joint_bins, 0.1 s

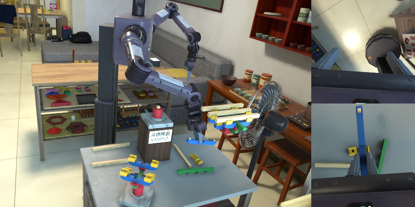R joints 49 70 -74 99 -50 -21 -110, 486 -347 131, 31 4 -95, 59 -79 16, 14. L joints -46 120 25 118 -59 7 138, 398 331 247, 0 0 -100, 0 -100 0, 110. Torso joints 857. Base. Camera 357 -1580 854, -8 91 -41, 99 14 10

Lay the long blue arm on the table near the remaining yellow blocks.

132 113 129 129 108 111 157 0 128 128 128 128 128 128 128 255 128 128 128 128
